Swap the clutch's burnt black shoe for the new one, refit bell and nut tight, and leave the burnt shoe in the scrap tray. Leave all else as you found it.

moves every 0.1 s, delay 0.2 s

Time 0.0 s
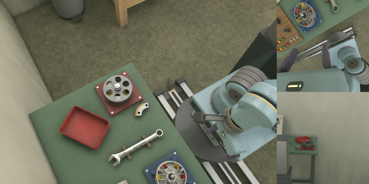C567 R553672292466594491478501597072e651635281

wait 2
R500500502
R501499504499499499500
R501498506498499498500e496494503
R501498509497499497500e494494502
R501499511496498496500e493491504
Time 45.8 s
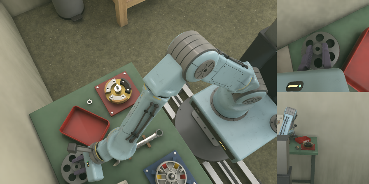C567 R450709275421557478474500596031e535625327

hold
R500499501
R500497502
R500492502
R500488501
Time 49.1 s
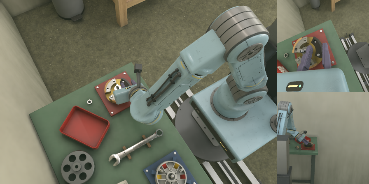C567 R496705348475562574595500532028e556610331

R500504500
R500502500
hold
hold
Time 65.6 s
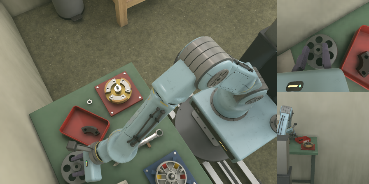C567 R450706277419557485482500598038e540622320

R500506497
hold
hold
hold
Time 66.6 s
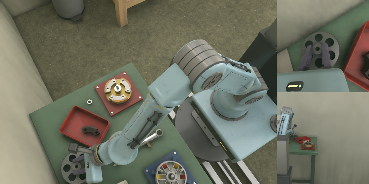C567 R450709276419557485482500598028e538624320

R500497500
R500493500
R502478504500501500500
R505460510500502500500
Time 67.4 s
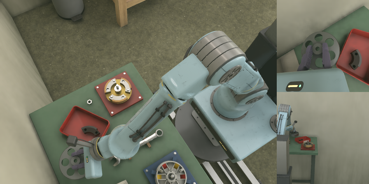C567 R454693282418557489487500599027e552613324

R523480550499511500500
R524486552500512500500
R524491553500512500500
R525495555500512500500
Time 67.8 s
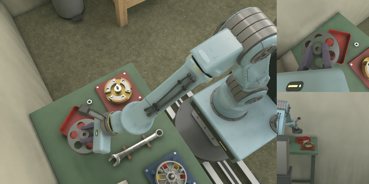C567 R463682302418557501502500600027e567605331

R524500553500511500500
R524505553500511500500
R524512553500512500500
R523518549500511500500
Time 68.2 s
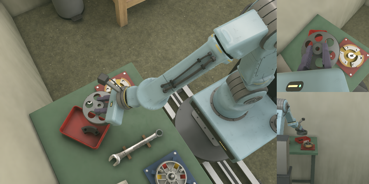C567 R474681325419557515518500598027e578601337

R519524540500509500500
R513527526500506500500
R506522513500503500500
R502510505
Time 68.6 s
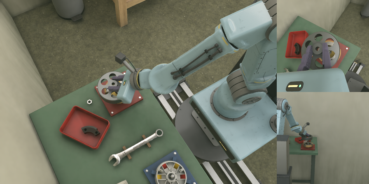C567 R483689344422557526532500595027e578601339

hold
hold
hold
R500502499
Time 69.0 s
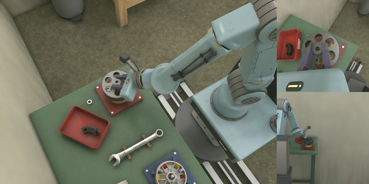C567 R484694346423557528534500594027e576602339

R500505499
R500507500
R501508500
R501508499
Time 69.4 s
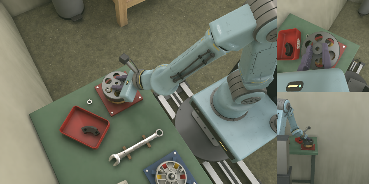C567 R484696346423557528534500594027e574602339

R500507499
R500506500
R500505500
hold
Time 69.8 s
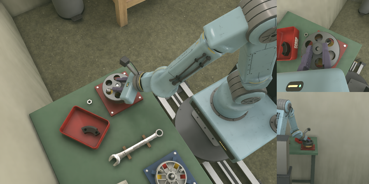C567 R484699346423557528534500594027e570603339

hold
hold
R500502500
R501506500
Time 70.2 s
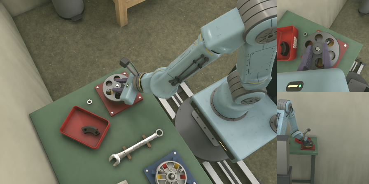C567 R484700346423557528534500594027e569604339

R501507500
R500505500
hold
hold
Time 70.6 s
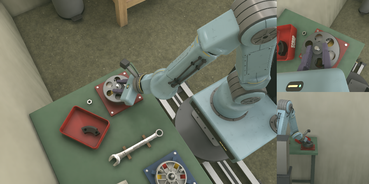C567 R484703346423557528534500594027e567605339

R500502500500500500510
R500502500500500500506
hold
hold
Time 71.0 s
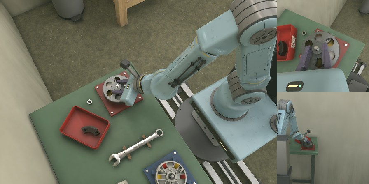C567 R484703346422557528534500594037e566605339

hold
R500497501
R501493503
R501487502
R500483501499501499500
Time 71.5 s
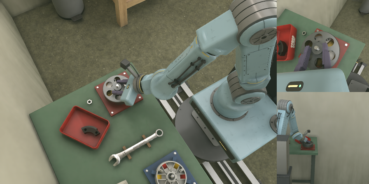C567 R484702346423557528534500594033e568604339

R497486499496503497500
R494491497492505496500
R492493496490506495500
R493493496490507495500
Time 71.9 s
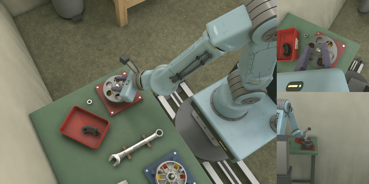C567 R483696346425560528537503593033e573602339

R492494495490507495500
R492497496490507494500
R493499496490507494500
R493500495490507494500e492502507
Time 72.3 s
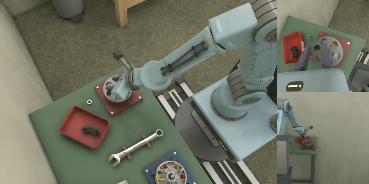C567 R480694345433570525547514587033e573603339

R492500496491508494500e490502511
R491501497489510493500e486504513
R488502493486514490500e481507514
R486504492484517488500e475510513
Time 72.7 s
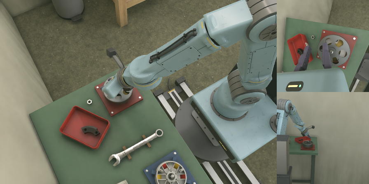C567 R476694343442579522558521578033e569604343

R484507489483520486500
R483508489483522484500
R482512489485523483500
R482516490487523483500
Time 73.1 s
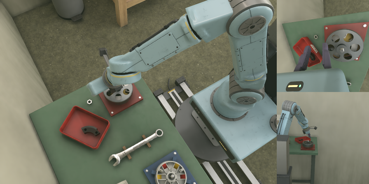C567 R470696339463592514581525553033e556609348

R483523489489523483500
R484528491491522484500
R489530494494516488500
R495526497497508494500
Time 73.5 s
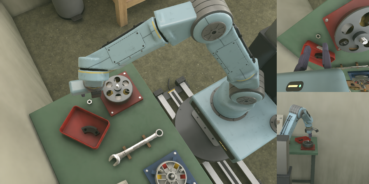C567 R462704335491600503598508517033e537621349

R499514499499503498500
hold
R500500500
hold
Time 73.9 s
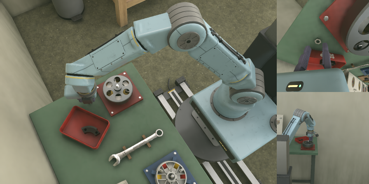C567 R460713333500600500600500505033e532626349

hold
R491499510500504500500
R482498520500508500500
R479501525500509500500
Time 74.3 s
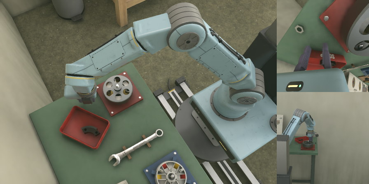C567 R460713333500600500600500505033e532626349

R482501522500508500500
R488501514500505500500
hold
hold
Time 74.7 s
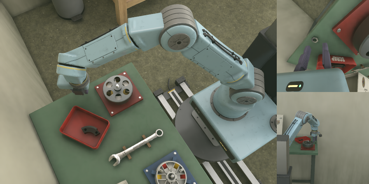C567 R451713344500600500600500492033e527632352

hold
R500505500500501500500
R499510501500502500500
R499511501
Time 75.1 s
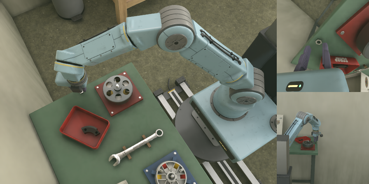C567 R451713344500600500600500492033e526632352

R500509500
R499507500
R497505500
R498503500
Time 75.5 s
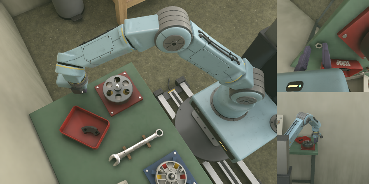C567 R451717344500600500600500490033e525634353

hold
hold
R500500500500500500466
hold
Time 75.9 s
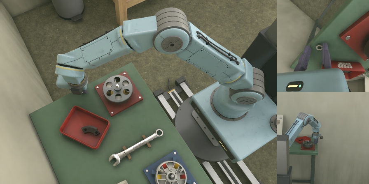C567 R450718344500600500600500490033e525634352

hold
hold
hold
hold
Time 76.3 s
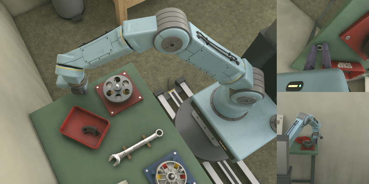C567 R450718344500600500600500490016e524634353

R500499500
R500496500
R502490500
R512477500500498500500
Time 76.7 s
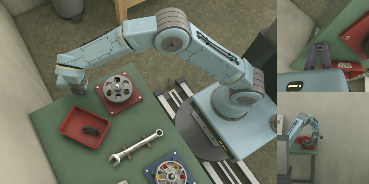C567 R450718344500600500600500490016e525634352

R525466500500496500500
R536465499500495500500
R541471499500494500500
R545475498500493500500
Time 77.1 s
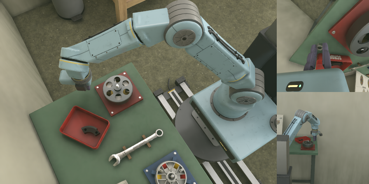C567 R460706344499600500600501495016e535624353

R546476498500493499500
R546478498500493499500
R543483499500494499500
R528496499500496500500
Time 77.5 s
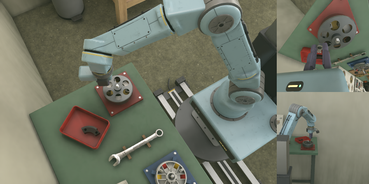C567 R477696343499600500600501504016e549613352

R509509500500498500500
R500511500
hold
hold
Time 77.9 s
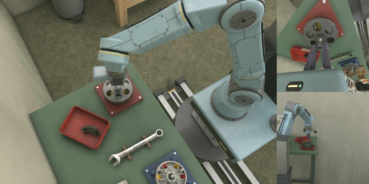C567 R486696343500600500600500510016e559608351

hold
R500503500
R500506500
R500507500
R500506500
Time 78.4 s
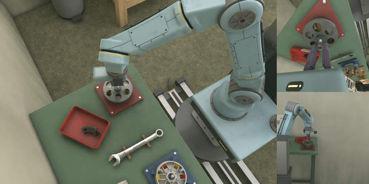C567 R486696343499600500600501510016e559608351

R500506500
R500506500500504500500
R500503499500522500500
R499501497500542500500
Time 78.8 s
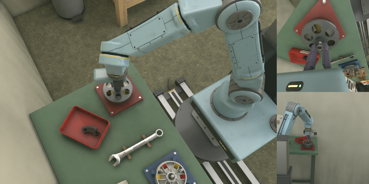C567 R486700343500600500600500509016e557609351

R499501496500552500500
R498501496500553500500
R497501497500553500500
R497501497499553500500
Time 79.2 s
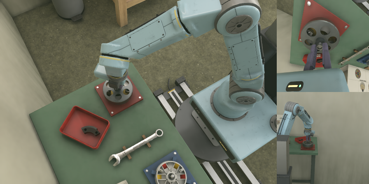C567 R486700341500600500586501449016e557609347

R496501498499553500500
R496501499499552500500
R496501500499554500500e496502493
R496501500499555499500e496502493
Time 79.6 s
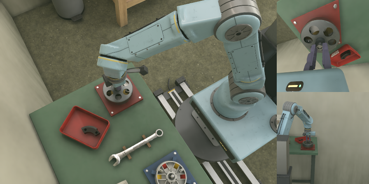C567 R485700340499600500524500403016e556609342

R496501501499554499500e496502492
R496501502500555500500
R497501503500556500500
R497501503499555500500
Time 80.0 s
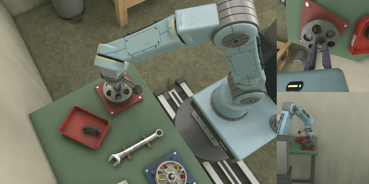C567 R483700341500600500444500417016e555610338

R498501503499554500500
R499501504499555500500
R500501504499555500500
R500501504499555500500
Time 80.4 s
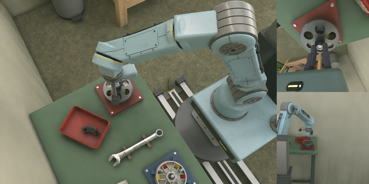C567 R482700342500600500401500487016e554610334

R501501504499556500500
R502501503500556500500
R503501503500555500500
R503501502499556500500
